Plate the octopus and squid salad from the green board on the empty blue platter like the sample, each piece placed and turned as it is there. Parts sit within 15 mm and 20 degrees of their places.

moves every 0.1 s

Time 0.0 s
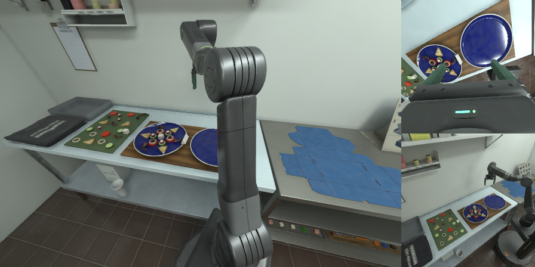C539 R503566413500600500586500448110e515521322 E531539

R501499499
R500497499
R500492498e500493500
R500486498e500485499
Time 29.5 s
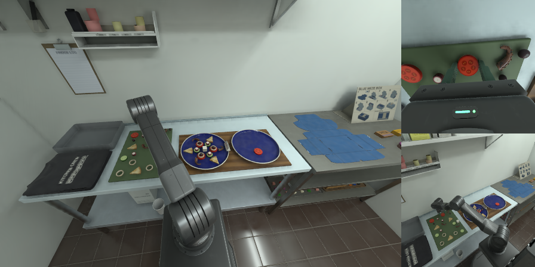C542 R408677446500600500599500512051e438575369 E493542

hold
hold
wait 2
R501493499
R501486499
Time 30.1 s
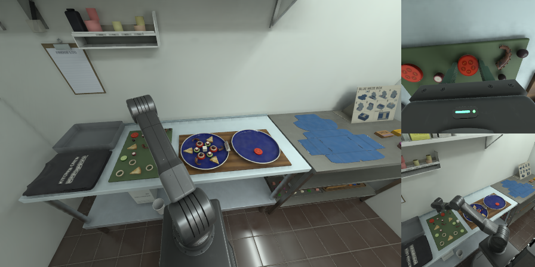C542 R408675446500600500599500512050e439574369 E493542

R503476498500500500508
R507468498
R521466497
R537471494
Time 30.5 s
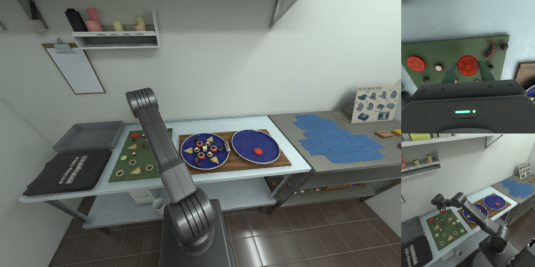C542 R415663445500600500599500512050e442566366 E493542

R550481493
R558491492
R561498492
R561499491
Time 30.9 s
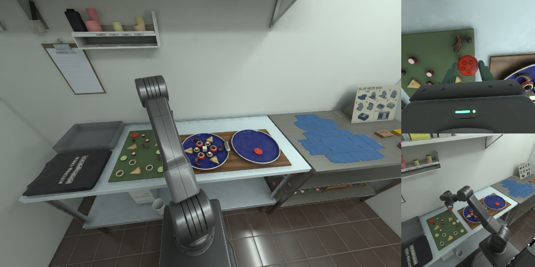C542 R440659442499600500599501512049e455553364 E493542

R561499491
R561499491
R560499491
R560499492
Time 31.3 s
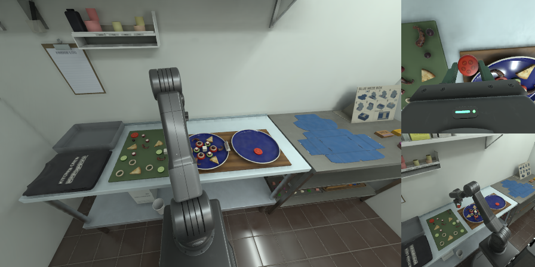C542 R466659438499600500599501512049e469546363 E493542

R560499492
R560500491
R560499491
R560499491
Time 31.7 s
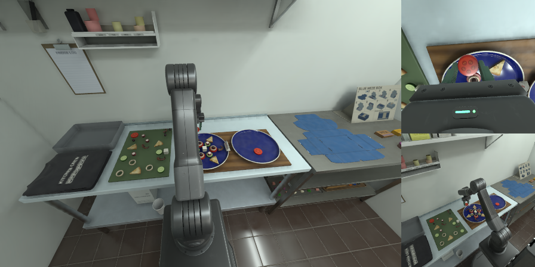C542 R493659435499600500599501512049e482543363 E493542

R560500492
R560500492
R560499491
R560499491
